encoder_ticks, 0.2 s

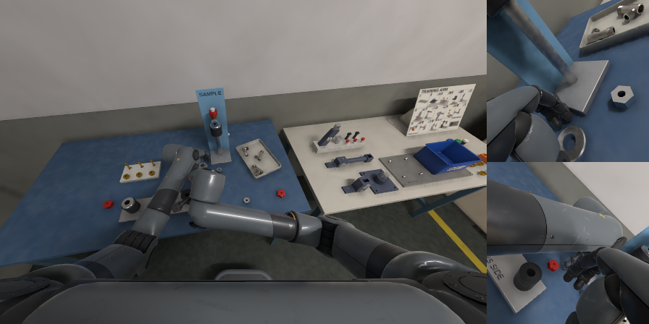R joints 30 10 -68 111 2 -86 53, 408 151 164, 1 0 -100, 87 49 1, 69, tips 17 4 124, 27 90 124, 6 89 124, -13 40 66. L joints 19 14 -10 76 26 -56 -14, 636 215 17, -1 -1 -100, -92 40 0, 69, tips 17 -4 123, 27 -89 125, 6 -90 125, -13 -40 67. Torso joints 798. Base. Head 0 52. Camera 125 0 696, 62 0 -79, 0 -100 0
2392,2164,1269,3312,2071,1074,2652,69,17,4,124,27,90,124,6,89,124,-13,40,66,2266,2202,1930,2917,2338,1407,1893,69,17,-4,123,27,-89,125,6,-90,125,-13,-40,67,798,0,0,2048,2048,2639

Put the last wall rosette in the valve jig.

2392,2164,1270,3311,2073,1075,2652,69,16,4,124,27,90,125,6,89,124,-13,40,67,2267,2200,1929,2907,2339,1414,1891,70,17,-3,124,28,-89,125,6,-89,125,-13,-40,67,798,0,0,2048,2047,2639
